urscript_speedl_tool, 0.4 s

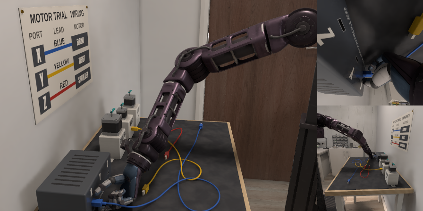R -138 457 594, -79 6 -61, 21 96 -18, 15, tips 14 20 104, 12 58 105, 6 36 59, -9 34 56, -18 32 49. Base. Camera 497, 0 34 94, 100 -1 0

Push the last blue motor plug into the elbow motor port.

speedl(in_tool([0.018, -0.045, -0.083, 0.00, 0.00, 0.00]), a=5)
rq_move(215)
set_thumb([0.000, 0.000, 0.000])
set_index([0.000, 0.000, 0.000])
set_middle([-0.001, 0.000, 0.005])
set_ring([0.000, 0.000, 0.000])
set_little([-0.001, 0.001, 0.003])
set_base([0.000, 0.000, 0.000])
